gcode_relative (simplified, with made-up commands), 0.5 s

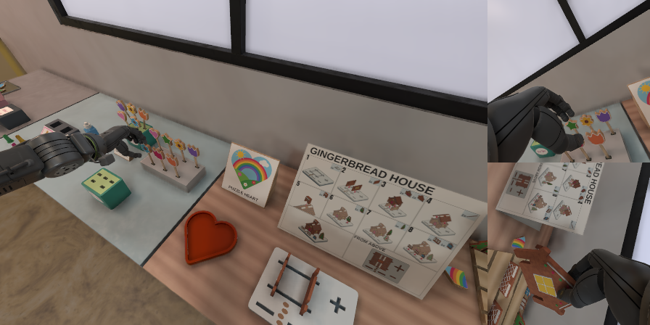R 277 -609 342, 3 -71 -70, 91 30 -27, 3, tips 13 29 105, 18 45 106, 3 44 105, -10 41 103, -23 41 92. L 542 340 301, 38 -25 -89, -92 3 -40, 29, tips 13 -18 104, 18 -60 105, 4 -60 105, -11 -60 102, -23 -62 92. Base. Camera 131 7 700, 69 6 -72, 9 -100 0

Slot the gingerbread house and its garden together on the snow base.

T1 G91 G1 X24.7 Y25.2 Z11.8 A-1.7 B2.4 C15.7 S0.0
T1 M100 (thumb) -1.3 0.1 -1.0
T2 G91 G1 X0.0 Y0.0 Z0.0 A0.0 B0.0 C0.0 S29.1
